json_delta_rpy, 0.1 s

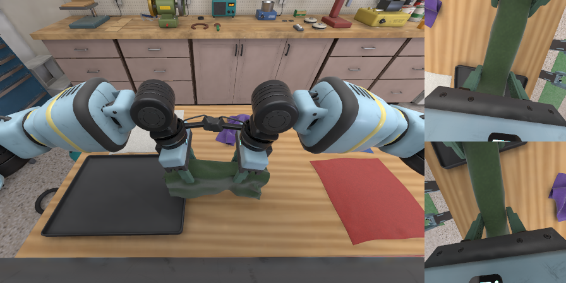R 402 -66 980, 1 18 -98, 100 -1 1, 48. L 407 58 978, -1 -21 -98, -100 2 1, 55. Base. Head 0 49. Camera 169 0 1358, 66 0 -75, 0 -100 0

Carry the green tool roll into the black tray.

{"right": {"grip": 0.39}, "left": {"grip": 0.46}, "base": {"forward": 0.4, "left": 3.2, "turn_left": 0.0}}
